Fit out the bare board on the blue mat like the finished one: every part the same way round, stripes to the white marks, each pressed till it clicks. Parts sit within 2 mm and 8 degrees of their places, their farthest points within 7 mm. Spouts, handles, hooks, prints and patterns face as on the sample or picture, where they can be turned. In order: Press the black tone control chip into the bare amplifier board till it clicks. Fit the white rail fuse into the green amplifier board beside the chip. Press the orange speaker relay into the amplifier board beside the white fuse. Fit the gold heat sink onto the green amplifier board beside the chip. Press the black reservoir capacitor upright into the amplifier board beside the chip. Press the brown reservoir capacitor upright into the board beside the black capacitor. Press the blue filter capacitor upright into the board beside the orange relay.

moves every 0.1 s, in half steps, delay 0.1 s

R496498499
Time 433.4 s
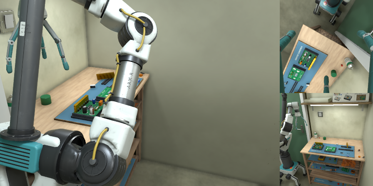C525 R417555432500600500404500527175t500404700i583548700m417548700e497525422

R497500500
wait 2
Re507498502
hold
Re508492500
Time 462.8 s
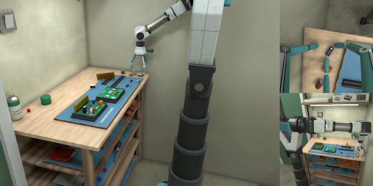C525 R504633627503600504441505420049t500469700i526515700m473516700e572507595

hold
hold
hold
Rt500506500i494497500m505497500
Rt500511500i490495500m510494500
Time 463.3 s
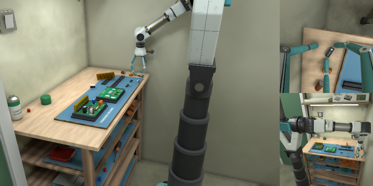C525 R504634627503600504441505420048t500470700i526515700m474515700e572507595

Rt500504499i494497499m506497499
Rt500504499i494497499m506497499
Rt500503499i494497498m506497498
Ri494497499m506497499
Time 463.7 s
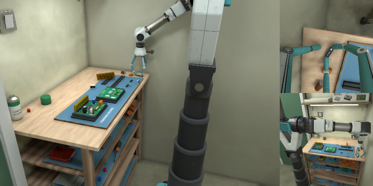C525 R504634627503600504441505420034t500477699i520511699m479512699e572507595

hold
hold
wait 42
R501496499
R501490499
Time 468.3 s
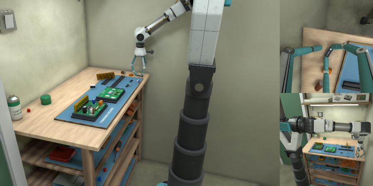C525 R504634627503600504441505420030t500481699i519510699m480511699e572507595

R501480499
R500472497
R501474496
R503482497
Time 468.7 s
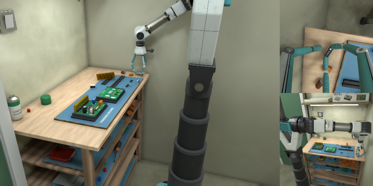C525 R504631627503600504441505420030t500481699i520509699m480510699e573507595

hold
hold
hold
R492490477500506500500
R481482457500514500500
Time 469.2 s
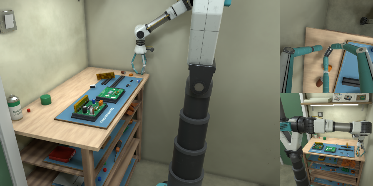C525 R504630627503600504441505420030t500481699i520509699m480510699e574506595

R466480427500526500500e487494501
R456480406501536499500e479496501
R448482389501542499500e466498502
R445482380501546499500
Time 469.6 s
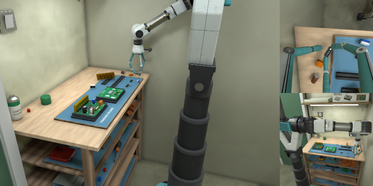C525 R499627617504600504431506428030t500481699i520509699m480510699e573505595

R444482379500548497500
R445482380500548497500
R444482379500548497500
R444482379501546499500
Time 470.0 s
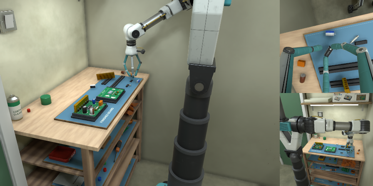C525 R490625597506600504414507450030t500481699i520509699m480510699e565506595

R444482379501546499500
R447484379501546499500e431508492
R447484379501548499500e421508487
R445482380501548499500e421508485
